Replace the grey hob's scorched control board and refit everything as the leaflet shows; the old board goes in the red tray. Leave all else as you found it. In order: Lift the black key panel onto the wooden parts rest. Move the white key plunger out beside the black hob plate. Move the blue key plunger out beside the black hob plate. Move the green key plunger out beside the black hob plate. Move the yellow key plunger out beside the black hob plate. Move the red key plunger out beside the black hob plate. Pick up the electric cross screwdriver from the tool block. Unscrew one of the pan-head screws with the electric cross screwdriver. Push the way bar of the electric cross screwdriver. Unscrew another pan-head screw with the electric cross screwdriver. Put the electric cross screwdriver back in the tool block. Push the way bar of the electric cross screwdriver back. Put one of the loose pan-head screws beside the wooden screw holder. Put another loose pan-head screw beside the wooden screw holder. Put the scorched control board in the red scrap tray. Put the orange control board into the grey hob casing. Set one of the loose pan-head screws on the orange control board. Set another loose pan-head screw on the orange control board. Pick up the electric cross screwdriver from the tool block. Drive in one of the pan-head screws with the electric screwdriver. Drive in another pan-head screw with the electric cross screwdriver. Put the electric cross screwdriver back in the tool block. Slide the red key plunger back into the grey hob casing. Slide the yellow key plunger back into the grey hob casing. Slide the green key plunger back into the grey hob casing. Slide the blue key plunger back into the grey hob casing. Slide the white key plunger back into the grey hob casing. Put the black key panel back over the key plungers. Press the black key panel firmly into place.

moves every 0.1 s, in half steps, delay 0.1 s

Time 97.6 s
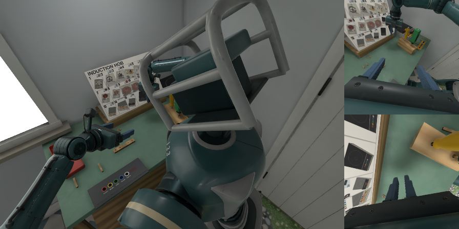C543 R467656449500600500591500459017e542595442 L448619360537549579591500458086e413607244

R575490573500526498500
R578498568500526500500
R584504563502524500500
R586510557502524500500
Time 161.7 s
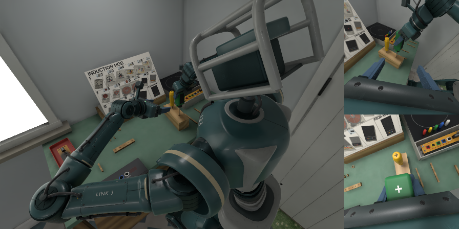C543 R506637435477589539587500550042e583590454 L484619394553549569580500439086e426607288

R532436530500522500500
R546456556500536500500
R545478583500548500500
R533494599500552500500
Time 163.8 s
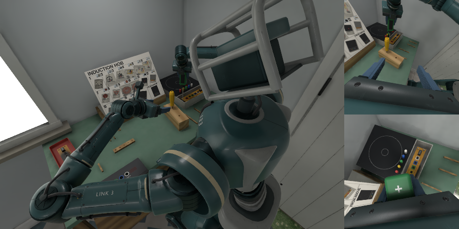C543 R517638485513589544596500472042e585592454 L484619394553550569580500439086e426607288

R498518500
R500520500
hold
R500520502
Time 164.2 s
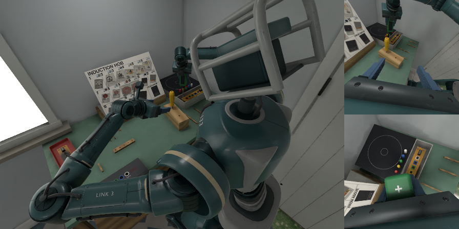C543 R517639485514588545596499472042e585592454 L484619394553549569580500439086e426607288

hold
hold
hold
R500520502
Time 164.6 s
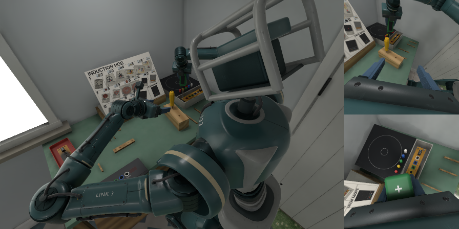C543 R517639485514588545596499472042e585592454 L484619394553549569580500439086e426607288

hold
hold
hold
hold
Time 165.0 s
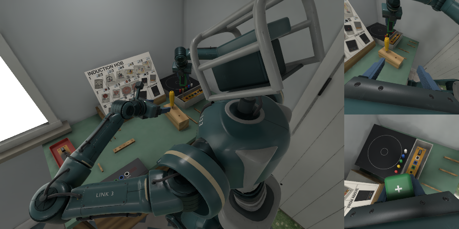C543 R517639485514588545596499472042e585592454 L484619394553549569580500439086e426607288

hold
hold
R500518502
hold
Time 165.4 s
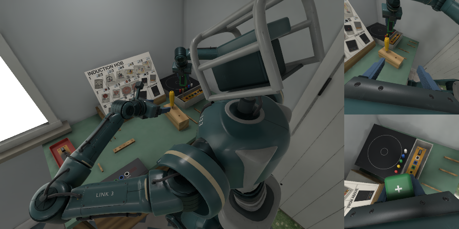C543 R517639485514589544596499472042e585592454 L484619394553549569580500439086e426607288

R500518502
hold
R500518502
hold
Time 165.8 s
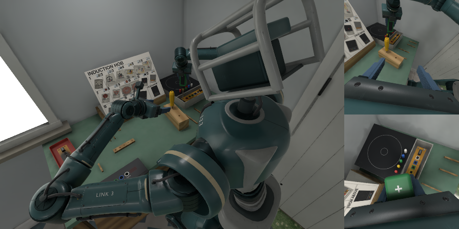C543 R517640485514589544596499472042e585592454 L484619394553549569580500439086e426607288

hold
R500518502
hold
hold
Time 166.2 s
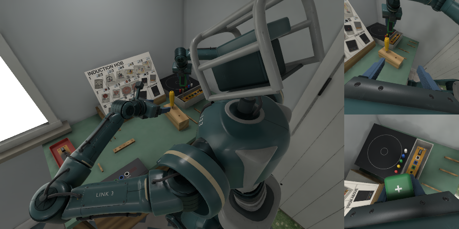C543 R517640485514589545596499473042e585592454 L484619394553549569580500439086e426607288

hold
hold
hold
hold
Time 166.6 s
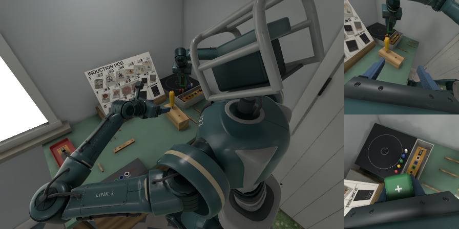C543 R517640485513588545597499474042e585592454 L484619394553549569580500439086e426607288

R502512502498500502500
R502504502498496502500
R500488502
R505470505498500500500
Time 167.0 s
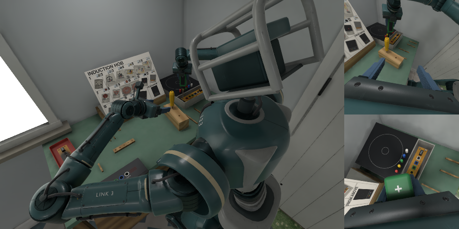C543 R517640485512589545597499476042e586592454 L484619394553549569580500439086e426607288

R534458518500510500500
R565468532500520500500
R584486545500528500500e549498492
R591496550500530500500e551500490
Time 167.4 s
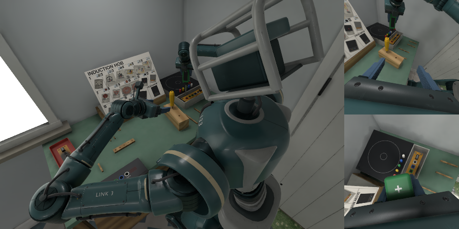C543 R524634489514589543595500469042e591591454 L484619394553549569580500439086e426607288

R593498549500530500500
R593498549500530500500
R591496548500530500500
R586500545500528500500
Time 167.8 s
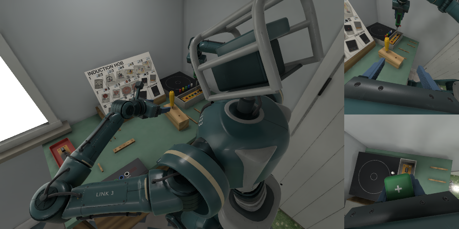C543 R544634500524589539586500448042e602593452 L484619394553549569580500439086e426607288

R566504534500522498500
R541506523502514498500
R518504509502506500500
hold
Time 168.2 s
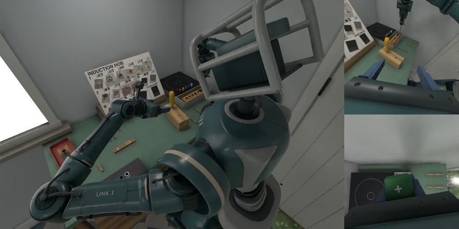C543 R559634508530589534576499435042e606595450 L484619394553550569580500439086e426607288

hold
hold
R498508498
R497516496
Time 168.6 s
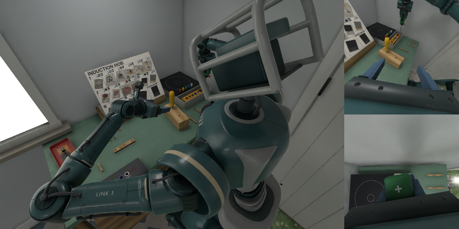C543 R560635508530589534575500434042e607595450 L484619394553549569580500439086e426607288

R499520496
R500518498
R500518500
R498518500
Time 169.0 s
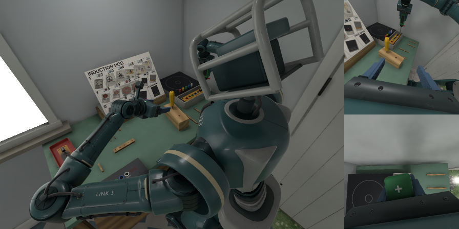C543 R560639508530589534575500434042e607596450 L484619394553549569580500439086e426607288

R500520500
R500520502
hold
hold
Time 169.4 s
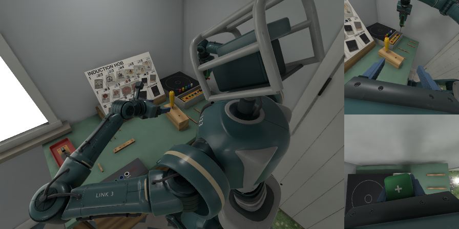C543 R559639507531588535575500434042e607596450 L484619393553549569580500439086e426607288

R500520502
hold
R500520502
hold
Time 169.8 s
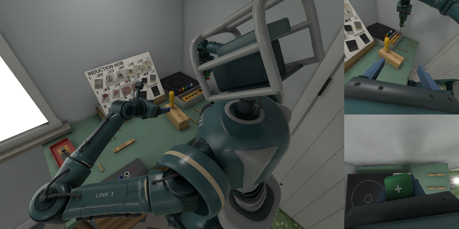C543 R559639507531588535575500434042e607596450 L484619393553549569580500439086e426607288

hold
R500520502
hold
hold
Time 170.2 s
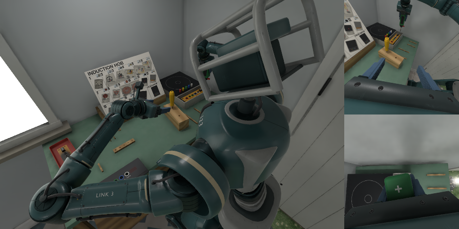C543 R559639507531588535575500434042e607596450 L484619393553549569580500439086e426607288

hold
hold
hold
R500520502
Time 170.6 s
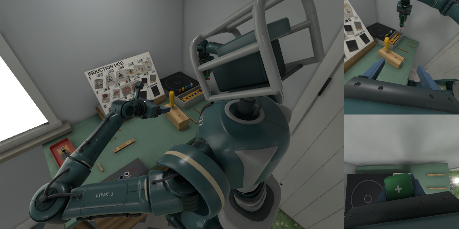C543 R559639507531588535575499434042e607596450 L484619394553549569580500439086e426607288

hold
hold
hold
hold
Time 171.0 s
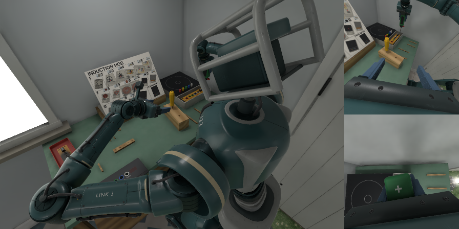C543 R559640507531588535575499434042e607596450 L484619393553549569580500439086e426607288

hold
hold
R500518502498502502500
Re504494497
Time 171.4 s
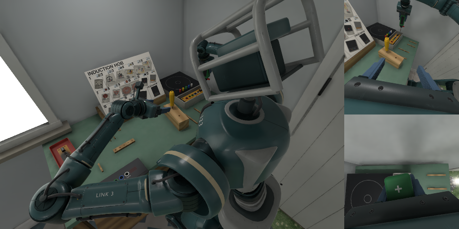C543 R559640507531588535576499435042e607596450 L484619394553549569580500439086e426607288

hold
hold
hold
hold
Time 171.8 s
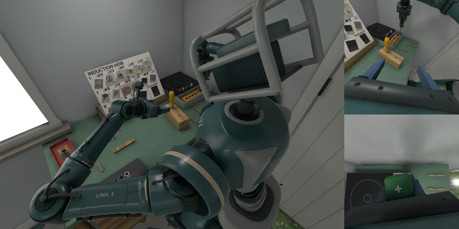C543 R559640507531588535577499436042e607595450 L484619393553549569580500439086e426607288

R502512502499500504500
R502506502499496504500
R502486502
R498462500498498502500
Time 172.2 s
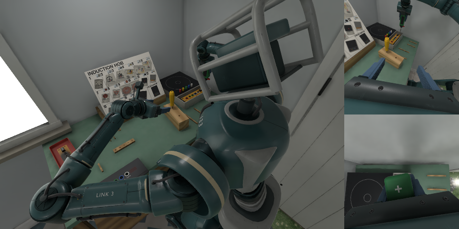C543 R559640507529589536577500437042e608595450 L484619394553549569580500439086e426607288

R489428488500494500500
R478422470502486498500
R459448447502474500500
R443480425500464500500
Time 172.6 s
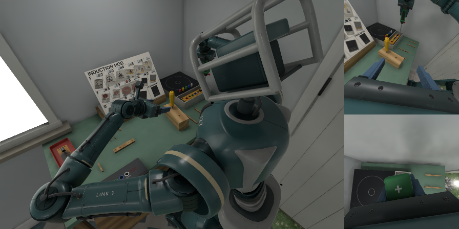C543 R557628505527589537581500441042e608593449 L484619394553549569580500439086e426607288

R437498414500460500500
R434500413500458500500e496492501
R434502411498458500500e490486502
R434502409498458500500
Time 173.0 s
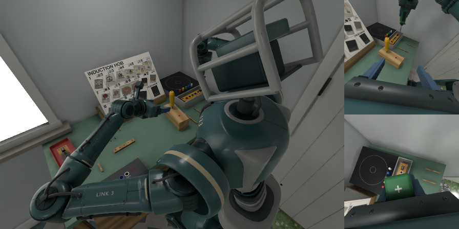C543 R544626487515589544594500467042e609592449 L484619394553550569580500439086e426607288

R434502411500458500500
R434500411500458500500
R434500409500458500500
R434500409498458500500
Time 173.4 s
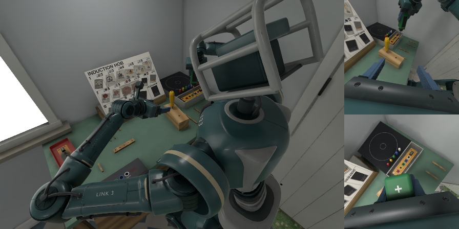C543 R530626468501589546600500499042e603590451 L484619394553550569580500439086e426607288

R432500409498458500500e447478508
R434502409500458500500e442476507
R436502409500458500500e436478504
R441506416500462500500
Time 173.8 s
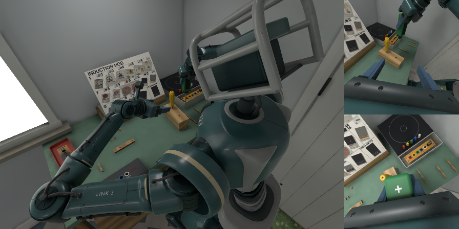C543 R515626448486589544595500530042e592586452 L484619394553550569580500439086e426607288

R459518445500474500500
R479530474498486500500
R494524491
hold
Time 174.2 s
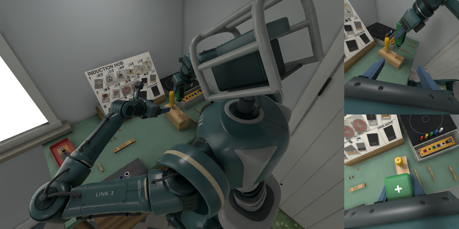C543 R506630435478589540587499549042e582585453 L484619394553549569580500439086e426607288

hold
hold
R500500498
R500504498502502500500
R500514498
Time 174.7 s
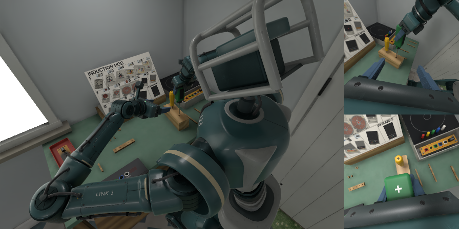C543 R506632435478589540587500549042e582585453 L484619394553549569580500439086e426607288

R500526500
R500540500
R502548500
R502550500
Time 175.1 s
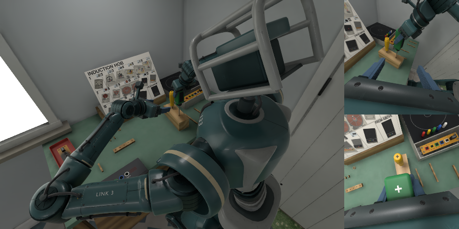C543 R506638435478589541587499549042e581588454 L484619394553549569580500439086e426607288

R500546500
R500536500e496510501
R500526500
R500514500
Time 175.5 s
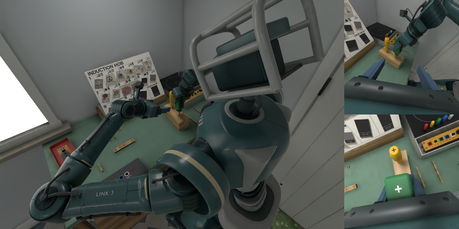C543 R506648435478589540587499549042e581592455 L484619394553550569580500439086e426607288

R500508500
hold
hold
R500500500500500500516 L492508500504496501460
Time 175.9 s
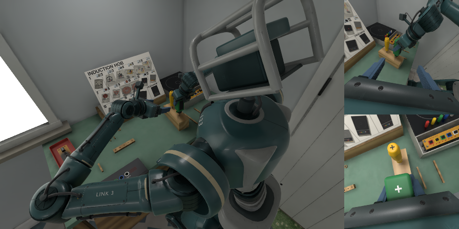C543 R506650435478589540587499549042e580593455 L484619394553549569580500439086e426607288

R500498500 L480520500509488504460
R500486500 L463538497514480510460
R502468500 L450552493517476515460
R500448498 L444558486518476519464
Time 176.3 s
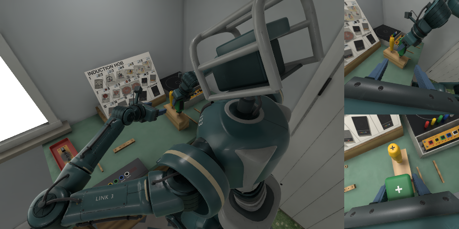C543 R506649435478589540587499549058e580593455 L479624394544547576584507447066e426608283

R500434498 L441562481517480525500
R500428500 L438566475514482530500
R501428506500496500500e513466493 L436564474511484535500
R501436528495480497500 L434558474511484535500
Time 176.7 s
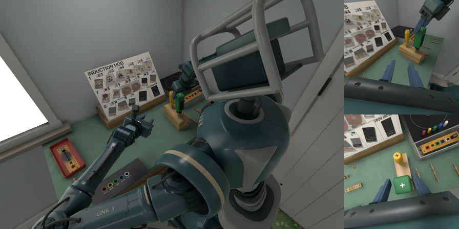C543 R506636435478589540587500549058e581588454 L466637390523543587588528463030e430614270

R504454552493462493500 L434552472511482535500
R505482570490448492500 L437546469510482533500
R507506578490440490500 L441542467508482533500
R507526580491438487500 L444542462506482533500
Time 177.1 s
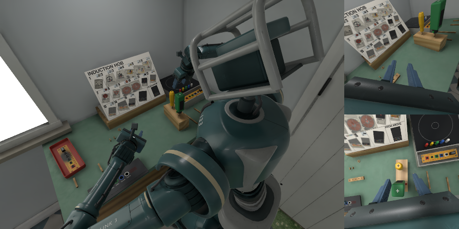C543 R507626444473592529572500569058e592587453 L452649383501538592582553477030e435620259

R509540578493438485500 L449540457502482532500
R509552578495436485500 L454540452500482533500
R509560578497436484500 L459538447500482533500
R510566575499436484500e475516507 L466534441501482535500
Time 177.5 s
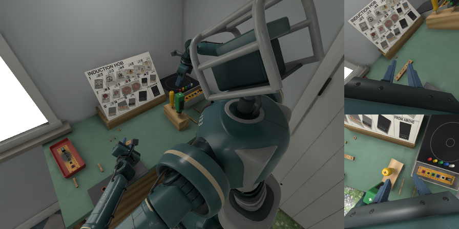C543 R508634462474596509532500595058e597593453 L441658374480534592569572488030e442624250

R510568575503436483500e467510506 L472530438501482535500
R510568575505436483500 L479524435501482536500
R508566576505436483500 L486518429501484538500
R507564576507436482500 L499510423504488540500
